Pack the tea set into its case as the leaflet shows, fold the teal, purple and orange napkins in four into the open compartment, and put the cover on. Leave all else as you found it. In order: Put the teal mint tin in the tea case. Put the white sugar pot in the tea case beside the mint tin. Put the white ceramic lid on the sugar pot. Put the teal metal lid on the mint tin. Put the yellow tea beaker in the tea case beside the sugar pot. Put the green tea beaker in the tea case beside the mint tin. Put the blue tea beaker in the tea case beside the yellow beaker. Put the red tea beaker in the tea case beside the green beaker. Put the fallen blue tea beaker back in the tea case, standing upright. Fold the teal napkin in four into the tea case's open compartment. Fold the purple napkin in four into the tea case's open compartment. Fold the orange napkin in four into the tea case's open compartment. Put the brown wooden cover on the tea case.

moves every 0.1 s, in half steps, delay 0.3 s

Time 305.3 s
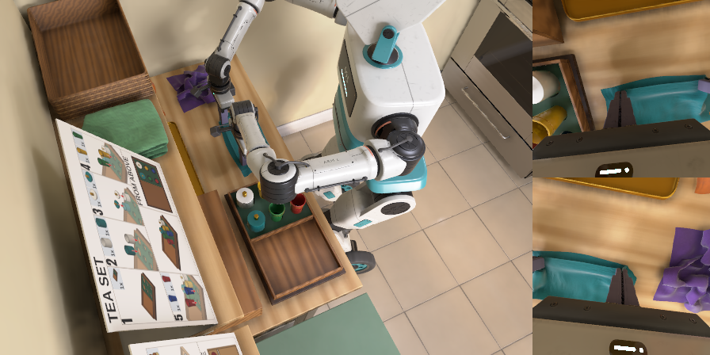C560 R470803482501600500459500591002e507706541 L489803439500600500460500592002e512712372

R501508501 L500508500
R501512501 L500510500
R500510500 L501508499
R499506501 L501506499
R499502501
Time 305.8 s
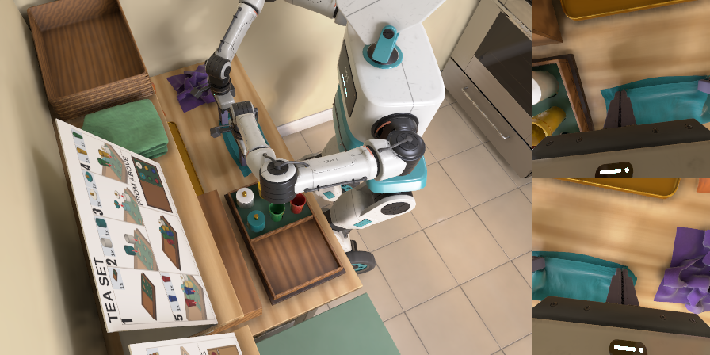C560 R470804482501600500459500591002e507707540 L489804439500600500460500592002e512713372

hold
hold
L499502499
R500502500
R500504500 L500504500
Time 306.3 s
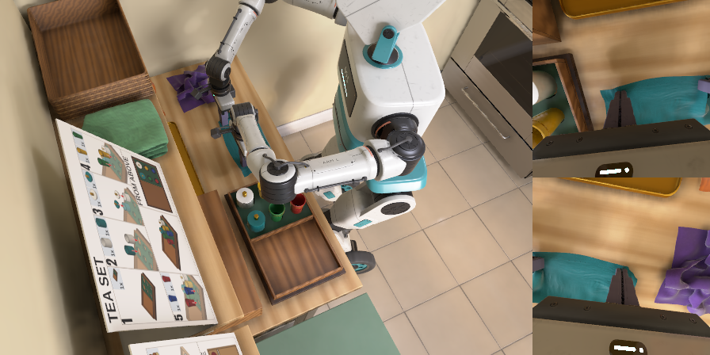C560 R470805482501600500459500591002e507708540 L489805439500600500460500592002e512714372

hold
hold
hold
R500504500
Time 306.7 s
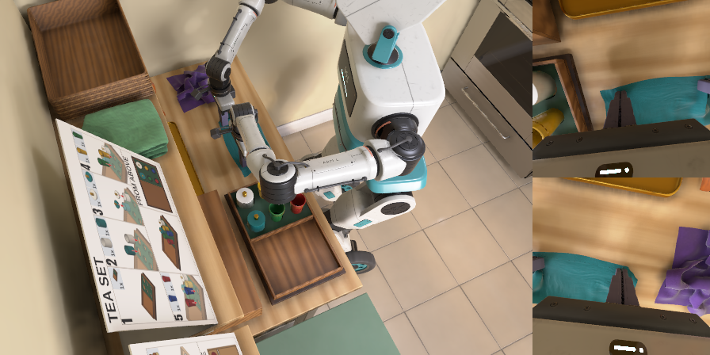C560 R470805482501600500459500591002e507708540 L489805439500600500460500592002e512714372

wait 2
R500504503500500500510 L501504499500500500510
R500504503500500500506 L501504499500500500506
R499504504500500500507 L501502496500500500508
R499504504 L501502496
R499504504
R499504504 L500502497
R499504504500500500508 L501504496500500500506
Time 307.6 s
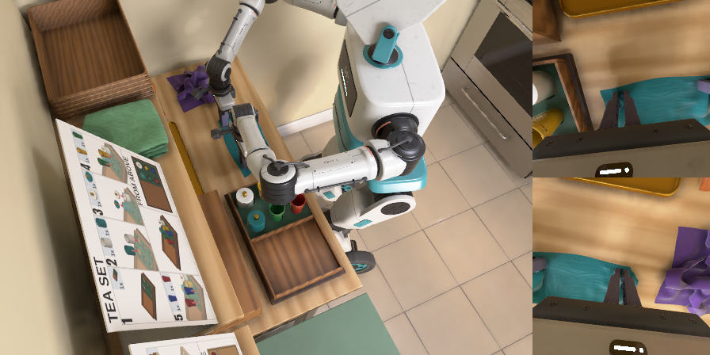C560 R470806483500600500459500591012e507708540 L489806439500600500460500592012e512714372

R499506507 L501504496
R499506507500500500503 L501504496499500499503
R499506507 L503504494
R500506506500500500504 L501504496500500500504
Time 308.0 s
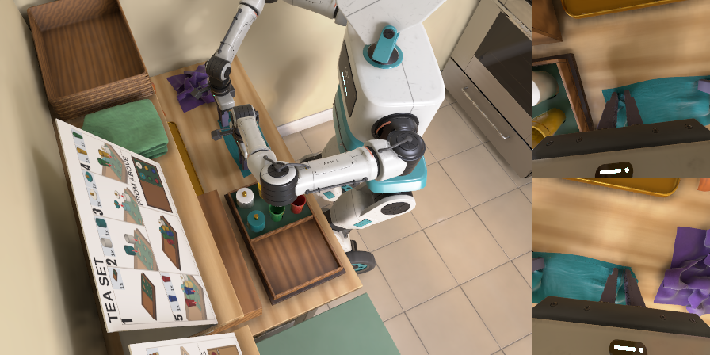C560 R470806483500600500459500591016e507708541 L489806438499600500460499592016e513714371

R499506507 L501504496
R499506507501500499504 L501504496500500500504
L503504494
R499506504500500500504 L501504493499500499504
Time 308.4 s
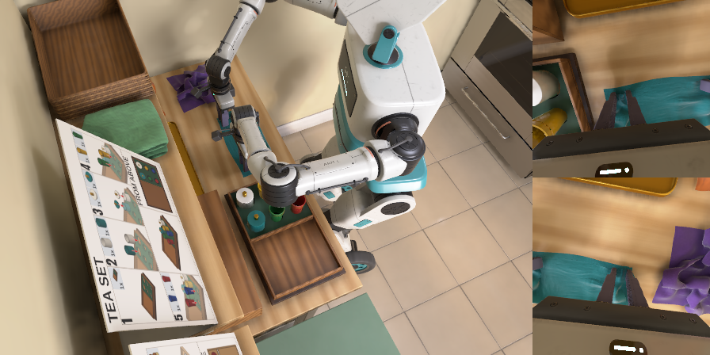C560 R469806484500600500459500591022e507708542 L490806438499600500460500591023e513714370

R499508507
R499508507500500500504 L501504496500500500504
R499506507 L501504496
R499508507501500499504 L501504496500500500504
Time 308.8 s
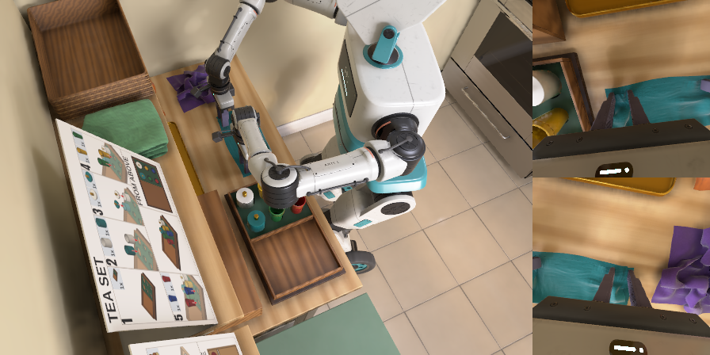C560 R469806485500600500459500591030e508708542 L490806437500600500460500591030e513714369

L501504496
R500508506 L501504496
L501504496
R499508504
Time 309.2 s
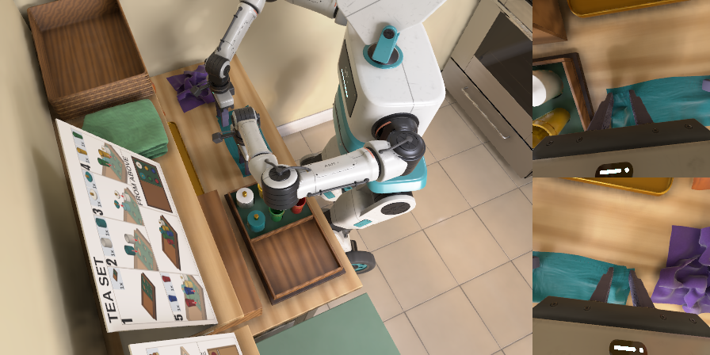C560 R469806485500600500459500591036e508708542 L490806436500600500459499591037e513714369

hold
hold
hold
R500504503 L500498500
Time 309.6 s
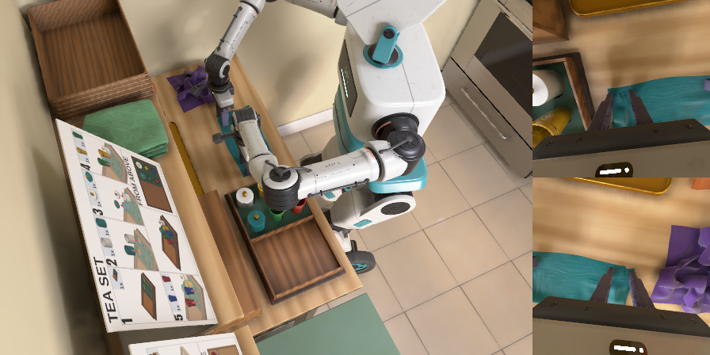C560 R469806486500600500459500591036e508708542 L491806436500600500459499591037e514714368

R500498503500500500503 L500494500499500499503
R503486503499500501500 L497484503
R507476501497500503500 L496474507501502499504
R514468503497500506500 L491468511500502497500
R521466504496500510503 L487466515501500496505
R530468507493500513500 L483470522503500494500
